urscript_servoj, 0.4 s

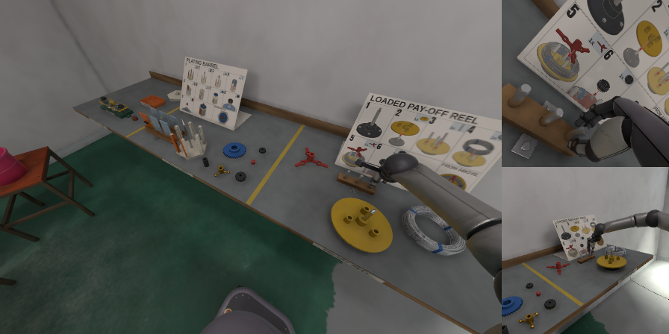R joints 100 30 67 67 72 55 -117, 675 -154 47, 0 0 -100, 97 -26 0, 16, tips 13 25 105, 20 53 106, 6 54 105, -8 34 55. Torso joints 718. Base. Head 32 48. Camera 119 40 549, 57 35 -74, 52 -85 0
servoj([1.7433, 0.5193, 1.1628, 1.1701, 1.2525, 0.9675, -2.0413])
rq_move(204)
set_thumb([0.013, 0.025, 0.105])
set_index([0.020, 0.053, 0.106])
set_middle([0.006, 0.054, 0.105])
set_ring([-0.008, 0.034, 0.055])
set_torso([0.718])
set_base([0.000, 0.000, 0.0000])
set_head([0.5510, 0.8360])

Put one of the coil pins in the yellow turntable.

servoj([1.7359, 0.5210, 1.1587, 1.1715, 1.2447, 0.9557, -2.0313])
rq_move(248)
set_thumb([0.013, 0.030, 0.105])
set_index([0.020, 0.044, 0.105])
set_middle([0.006, 0.047, 0.105])
